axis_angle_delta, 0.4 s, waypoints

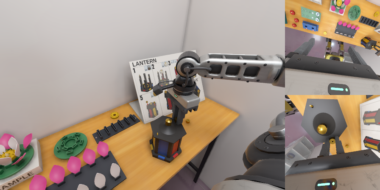R 310 -385 131, 0 0 -100, 96 -29 0, 19. L 400 140 469, 0 0 -100, 0 -100 0, 110. Base. Camera 109 -56 476, 65 -52 -55, -63 -78 0

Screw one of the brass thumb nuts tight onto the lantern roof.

right position: 0.0 0.0 -0.2; rotation: 0.53 0.19 -0.82 0.6; gripper: 3.4
left position: 0.0 0.0 0.0
base: 0.0 0.0 0.0
